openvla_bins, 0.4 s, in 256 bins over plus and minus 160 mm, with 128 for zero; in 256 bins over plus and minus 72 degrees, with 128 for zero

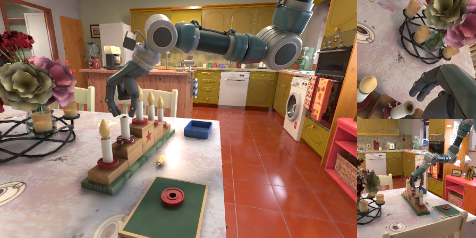R -148 -20 508, -2 96 29, -95 -11 30, 29, tips 15 24 124, 24 68 126, 6 69 125, -10 40 66, -21 39 60. Base. Camera 297, 2 -95 -30

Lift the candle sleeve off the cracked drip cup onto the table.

127 143 133 128 128 128 44 128 131 128 128 123 128 128 124 128 128 128 128 128 128 128 128 128 128
